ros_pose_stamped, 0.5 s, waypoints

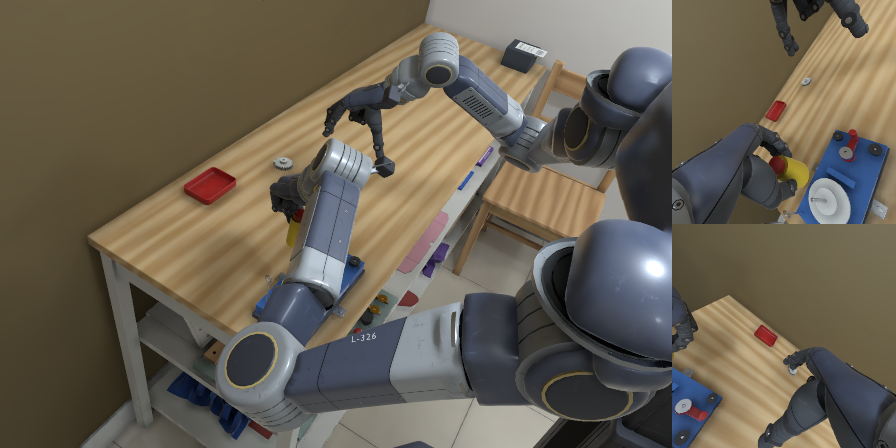R 479 -270 265, 0 0 -100, 100 -8 0, 96, tips 15 -12 123, 23 106 124, 6 106 125, -10 40 66, -21 39 60. L 480 -73 193, 0 0 -100, -82 57 0, 27, tips 14 -25 124, 24 -66 125, 7 -68 126, -10 -43 56, -22 -42 51. Base. Camera 198 558 820, 24 -71 -66, -88 -44 15
right_pose: {position: {x: 0.4791, y: -0.2699, z: 0.2653}, orientation: {x: 0.736, y: 0.677, z: 0.000, w: 0.001}}
right_gripper: {position: 0.0960}
right_thumb: {thumb_x: 0.0151, thumb_y: -0.0123, thumb_z: 0.1230}
right_index: {index_x: 0.0232, index_y: 0.1055, index_z: 0.1243}
right_middle: {middle_x: 0.0061, middle_y: 0.1063, middle_z: 0.1253}
right_ring: {ring_x: -0.0099, ring_y: 0.0405, ring_z: 0.0657}
right_little: {little_x: -0.0214, little_y: 0.0388, little_z: 0.0597}
left_pose: {position: {x: 0.4802, y: -0.0728, z: 0.1927}, orientation: {x: 0.461, y: -0.887, z: -0.002, w: 0.000}}
left_gripper: {position: 0.0271}
left_thumb: {thumb_x: 0.0137, thumb_y: -0.0248, thumb_z: 0.1239}
left_index: {index_x: 0.0237, index_y: -0.0661, index_z: 0.1248}
left_middle: {middle_x: 0.0066, middle_y: -0.0677, middle_z: 0.1255}
left_ring: {ring_x: -0.0101, ring_y: -0.0434, ring_z: 0.0556}
left_little: {little_x: -0.0219, little_y: -0.0417, little_z: 0.0510}
base: {forward: 0.0000, left: 0.0000, turn_left: 0.000}

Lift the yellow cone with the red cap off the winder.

right_pose: {position: {x: 0.4796, y: -0.2706, z: 0.2650}, orientation: {x: 0.736, y: 0.677, z: 0.000, w: 0.001}}
right_thumb: {thumb_x: 0.0149, thumb_y: -0.0120, thumb_z: 0.1231}
right_index: {index_x: 0.0231, index_y: 0.1056, index_z: 0.1242}
right_middle: {middle_x: 0.0060, middle_y: 0.1063, middle_z: 0.1253}
right_ring: {ring_x: -0.0099, ring_y: 0.0406, ring_z: 0.0657}
right_little: {little_x: -0.0212, little_y: 0.0389, little_z: 0.0596}
left_pose: {position: {x: 0.5448, y: -0.1195, z: 0.1022}, orientation: {x: 0.461, y: -0.887, z: 0.000, w: -0.001}}
left_gripper: {position: 0.0119}
left_thumb: {thumb_x: 0.0156, thumb_y: -0.0424, thumb_z: 0.1194}
left_index: {index_x: 0.0227, index_y: -0.0599, index_z: 0.1237}
left_middle: {middle_x: 0.0065, middle_y: -0.0567, middle_z: 0.1216}
left_ring: {ring_x: -0.0102, ring_y: -0.0437, ring_z: 0.0554}
left_little: {little_x: -0.0215, little_y: -0.0417, little_z: 0.0511}
